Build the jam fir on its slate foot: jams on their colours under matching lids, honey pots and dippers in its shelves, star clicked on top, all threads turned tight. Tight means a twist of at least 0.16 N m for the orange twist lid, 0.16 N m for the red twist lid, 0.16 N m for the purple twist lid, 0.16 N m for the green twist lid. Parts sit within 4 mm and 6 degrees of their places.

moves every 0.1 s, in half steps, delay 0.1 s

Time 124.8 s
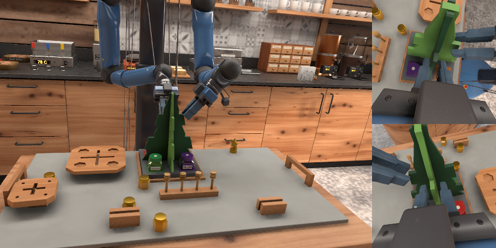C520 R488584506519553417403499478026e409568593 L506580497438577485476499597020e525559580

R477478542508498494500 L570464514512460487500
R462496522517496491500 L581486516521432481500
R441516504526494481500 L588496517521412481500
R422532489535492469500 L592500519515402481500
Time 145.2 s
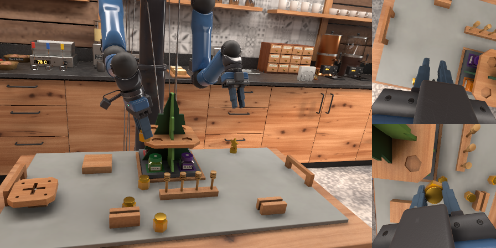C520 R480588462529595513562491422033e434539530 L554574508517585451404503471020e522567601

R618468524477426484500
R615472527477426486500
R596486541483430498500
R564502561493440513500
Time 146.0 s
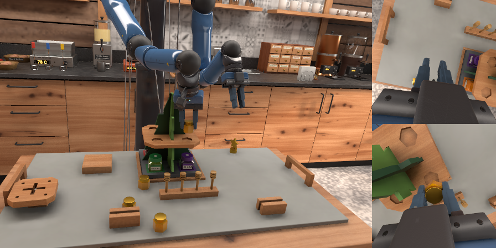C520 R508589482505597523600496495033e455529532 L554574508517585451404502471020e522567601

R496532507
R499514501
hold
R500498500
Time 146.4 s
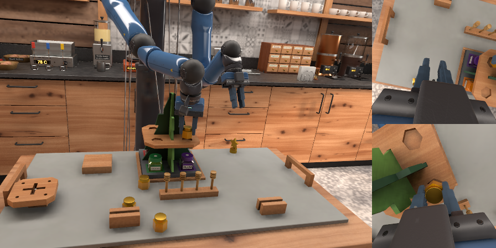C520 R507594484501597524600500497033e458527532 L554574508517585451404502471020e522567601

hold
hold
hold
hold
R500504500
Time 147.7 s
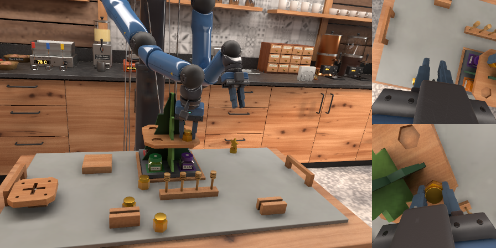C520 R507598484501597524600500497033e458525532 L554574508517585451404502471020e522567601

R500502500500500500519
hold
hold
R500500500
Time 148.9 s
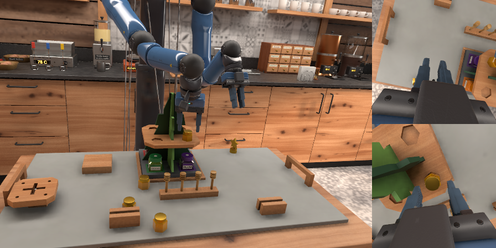C520 R508587478507597522600494492052e457525530 L554574508517585451404502471020e522567601

R504482426491542463500
R484496424496560466500
R463508432505576477500
R445520451517586494500
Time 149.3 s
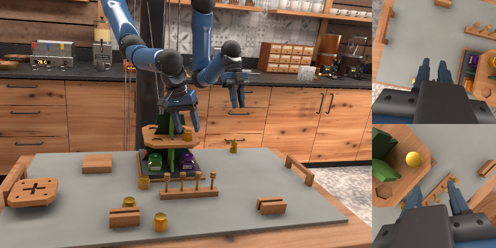C520 R505586463536593510583473452052e446530527 L554574508517585451404502471020e522567601

R435528464523592505500
R438530466520594511500
R440530465516596512500
R440534468514596511500
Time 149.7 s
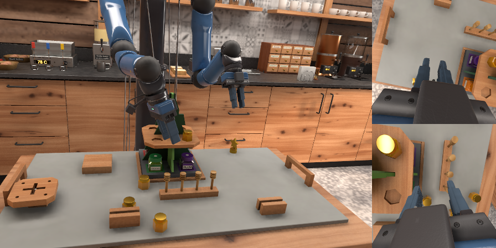C520 R491592454533594498531487406052e439536529 L554574508517585451404502471020e522567601

R438540472514596508500
R436542478513598507500
R435544488511598505500
R435544490509598503500
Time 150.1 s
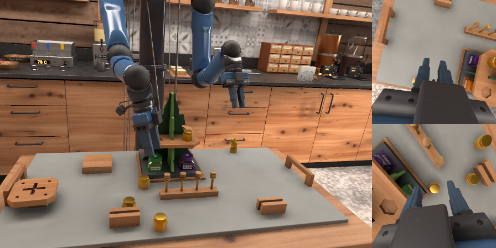C520 R477602449522597487460497408052e435541532 L554574508517585451404502471020e522567601

R435544493507596501500
R438542496503590500500
R446536496501578499500
R459526497500558497500
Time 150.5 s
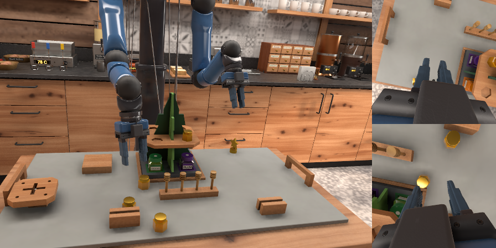C520 R464611448511597479411499454052e431545536 L554574508517585451404502471020e522567601

R473516499499538499500
R489506500499518499500
hold
R501500501
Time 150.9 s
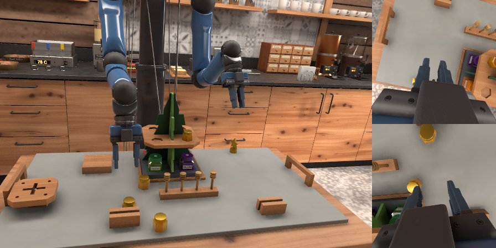C520 R460613448508597476405500470052e430547537 L554574508517585451404502471020e522567601

hold
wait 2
B502500500
B508500500
B515501500
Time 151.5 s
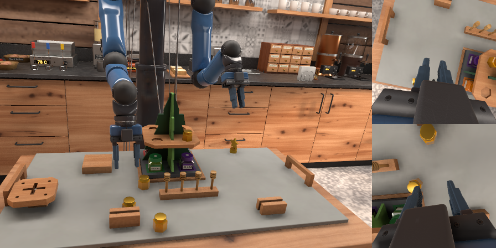C520 R461613448508597476405500470052e430547537 L554574508517585450404502471020e522567601

B521501499
R501504493501500501500 B526501499
B530501499
B531501499
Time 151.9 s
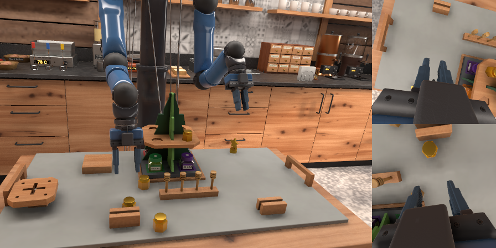C520 R463613436508597476405500470052e433547525 L557574496517585451404502471020e525567589

B529501499
B526501500
B522500500
B517500499
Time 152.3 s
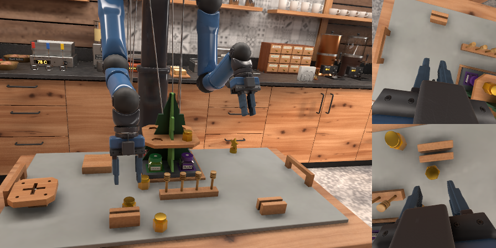C520 R466613425507597477405500470052e436547516 L560574485517585451404502471020e527567580

R499498504 B511500499
hold
hold
hold
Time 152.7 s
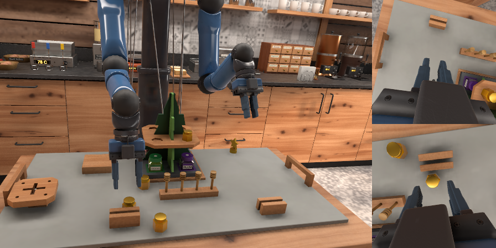C520 R467613422507597477405500470052e437547511 L561574481517585451404502472020e528567574

hold
hold
hold
R505516494
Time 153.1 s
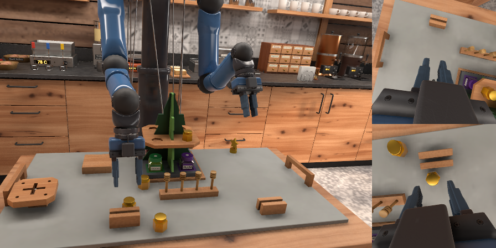C520 R466613422507597476405500470052e437547511 L560574482517585450404502472020e528567575

R510530490
R510538490
R505540491
R503538491
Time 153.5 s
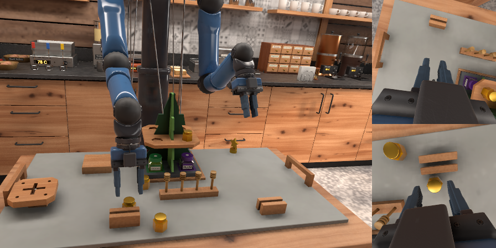C520 R468621420507597477405500470052e439542506 L561574482517585450404502472020e528567575

R501530493
R501516496
hold
hold
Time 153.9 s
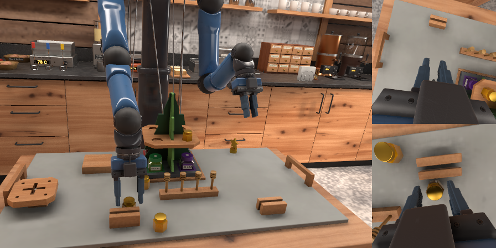C520 R469625419507597477405500470052e440538502 L561574481517585451404502472020e528567575

R499498501
R499498501500500500460
R500500500500500500460
R500500500500500500460
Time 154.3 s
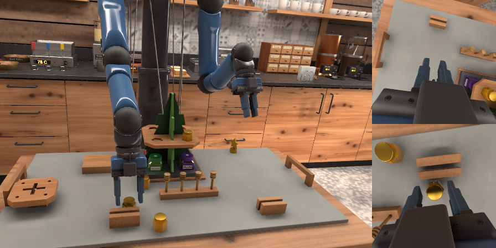C520 R469625419507597476405500470046e440538503 L560574482517585450404502472020e528567575

R500498500500500500460
R499500501500500500468
hold
R500496500
R500476500
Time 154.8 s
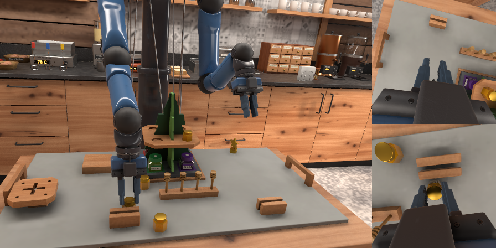C520 R468625419507597476405500470030e440538503 L561574482517585450404502472020e528567575

R501452501
R509438511501498499500
R519430523503494494500
R538430547504488490500
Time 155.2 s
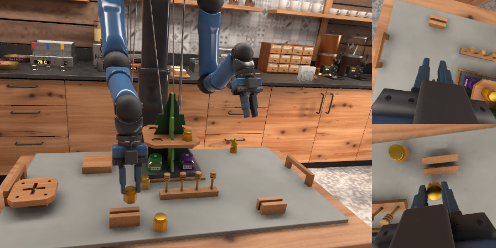C520 R471613421510597477405502468030e438545509 L560574481517585451404502472020e528567575

R553432569504482484500
R559434580502476483500
R561434584498474482500
R561434584497472480500
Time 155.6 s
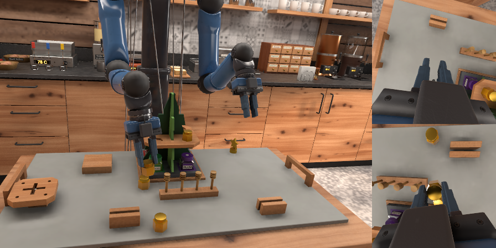C520 R481599435522595480411512456030e437552518 L561574482517585451404502472020e528567575

R559432586494472480500
R558432587489472479500
R558434590488472478500
R558436590487468479500
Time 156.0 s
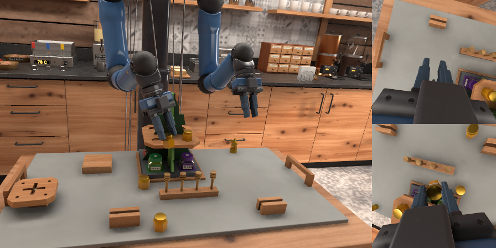C520 R495583457543588480427521435030e435560534 L561574482517585451404502472020e528567575

R558440593484466482500
R555446596480462487500
R554454600477458492500
R547464605474456498500
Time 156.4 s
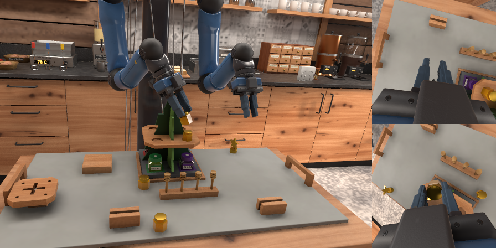C520 R505572475555581482447517417030e434563542 L560574482517585451404502472020e528567575

R536478608475458501500
R518494613482462508500
R498512610492472517500
R477536586505496530500
